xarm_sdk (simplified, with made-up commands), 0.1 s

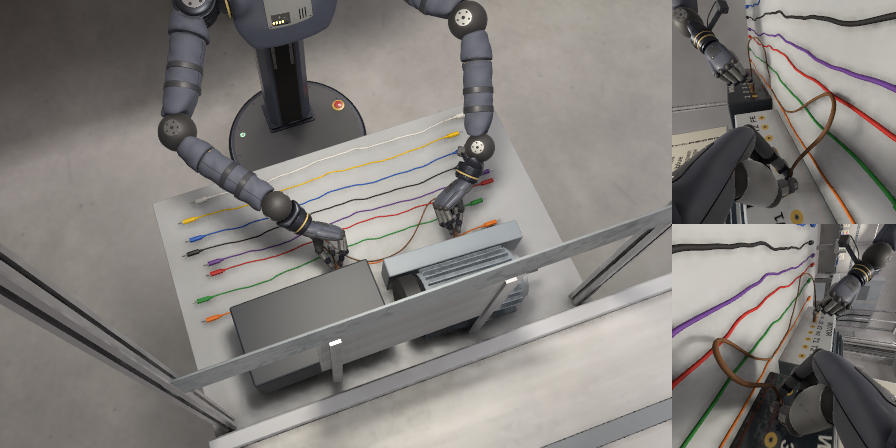R 744 -94 55, 76 -2 -65, -2 100 -5, 0, tips 17 37 124, 17 56 125, 7 44 70, -10 41 62, -21 40 56. L 759 223 55, 76 0 -65, 5 100 5, 0, tips 17 -37 125, 16 -53 126, 7 -44 67, -10 -40 60, -21 -40 54. Base. Camera 1279 -255 1688, -36 11 -93, 33 94 -2
right.set_servo_cartesian([743.9, -93.5, 55.1, -175.7, 49.7, -175.5])
right.set_gripper_position(0)
right.move_thumb(17.4, 36.5, 123.8)
right.move_index(16.5, 56.2, 124.9)
right.move_middle(6.5, 43.6, 69.9)
right.move_ring(-9.5, 40.9, 62.2)
right.move_little(-21.2, 39.5, 56.3)
left.set_servo_cartesian([759.1, 222.6, 54.9, 175.7, 49.4, 173.9])
left.set_gripper_position(0)
left.move_thumb(16.7, -37.3, 125.1)
left.move_index(16.3, -52.9, 126.0)
left.move_middle(6.7, -43.6, 67.2)
left.move_ring(-9.7, -40.1, 59.7)
left.move_little(-21.3, -39.8, 53.8)
base.move(0.0, 0.0, 0.0)

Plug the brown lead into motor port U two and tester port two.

right.set_servo_cartesian([752.5, -94.7, 54.2, -175.7, 50.0, -175.7])
right.move_thumb(14.3, 43.2, 121.8)
right.move_index(16.9, 51.2, 123.2)
right.move_middle(6.6, 43.4, 70.4)
right.move_ring(-9.6, 41.1, 62.3)
right.move_little(-20.8, 39.5, 56.6)
left.set_servo_cartesian([770.3, 224.5, 53.9, 175.4, 49.8, 174.1])
left.move_thumb(17.8, -62.6, 114.9)
left.move_index(21.4, -28.5, 115.0)
left.move_middle(6.7, -43.6, 63.2)
left.move_ring(-9.7, -41.0, 57.3)
left.move_little(-21.4, -41.1, 51.0)
